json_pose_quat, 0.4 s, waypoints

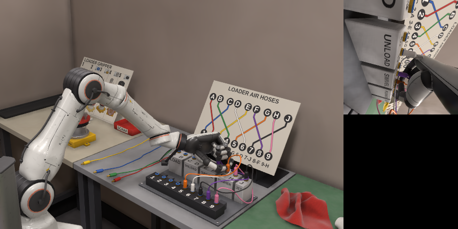R 532 -547 105, -38 -83 -41, 88 -46 9, 0, tips 22 54 153, 26 81 156, 9 64 89, -14 61 80, -31 59 72. Base. Camera -938 -658 890, 91 21 -36, 23 -97 2
{"arm": {"position": [0.532, -0.547, 0.105], "rotation": [0.314, 0.731, 0.415, -0.441], "gripper": 0.000, "thumb": [0.022, 0.054, 0.153], "index": [0.026, 0.081, 0.156], "middle": [0.009, 0.064, 0.089], "ring": [-0.014, 0.061, 0.080], "little": [-0.031, 0.059, 0.072]}, "base": [0.000, 0.000, 0.000]}

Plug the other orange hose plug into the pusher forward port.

{"arm": {"position": [0.535, -0.539, 0.115], "rotation": [0.312, 0.724, 0.417, -0.453], "gripper": 0.009, "thumb": [0.024, 0.044, 0.155], "index": [0.025, 0.089, 0.157], "middle": [0.009, 0.062, 0.101], "ring": [-0.014, 0.058, 0.089], "little": [-0.030, 0.055, 0.083]}}
